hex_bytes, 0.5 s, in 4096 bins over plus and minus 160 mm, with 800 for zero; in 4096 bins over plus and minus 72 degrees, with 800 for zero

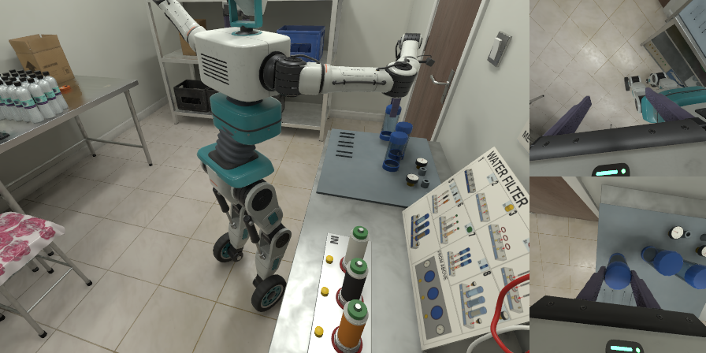R 515 477 1079, 0 100 -1, -32 -1 -95, 57. L -127 257 1345, 0 100 0, 62 0 -79, 128. Base. Camera 633, -2 59 80, 100 3 0

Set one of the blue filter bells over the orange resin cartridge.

5D5CB160F80C7FA676A17800800800800800800000800800800
